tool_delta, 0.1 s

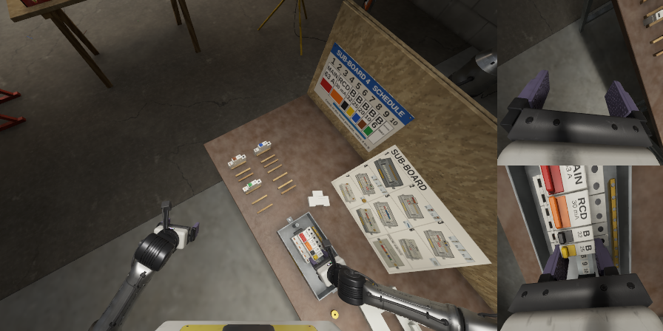R 269 829 -64, -20 92 35, 87 0 50, 45. L -233 718 48, 6 90 42, 99 0 -13, 94. Base. Head 0 69. Camera 891, 0 93 36, 100 0 0

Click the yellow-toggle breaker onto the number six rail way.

R500501502500499500485 L501499500 B500500500
